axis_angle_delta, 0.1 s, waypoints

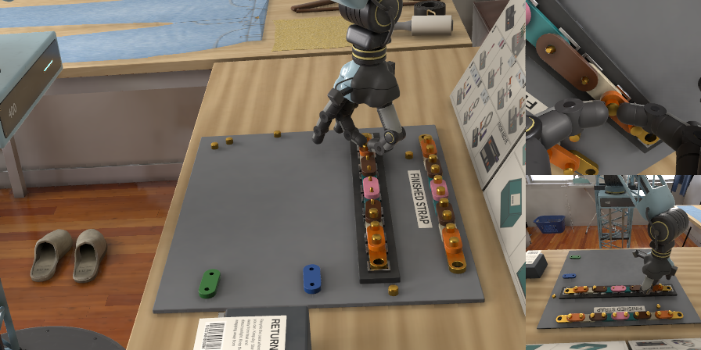R 754 129 800, -5 5 -100, -71 70 7, 8, tips 0 -17 157, 30 99 175, 0 14 159, -30 99 175. Camera 714 -1305 1512, -10 88 -47, 99 6 -9

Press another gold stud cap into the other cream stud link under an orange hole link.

position: -0.1 -0.1 -0.1; rotation: -0.01 0.25 -0.97 0.6; gripper: 0.0; thumb: 0.0 1.5 -0.8; index: 0.0 0.0 0.0; middle: 0.0 -2.5 -1.4; ring: 0.0 0.0 0.0
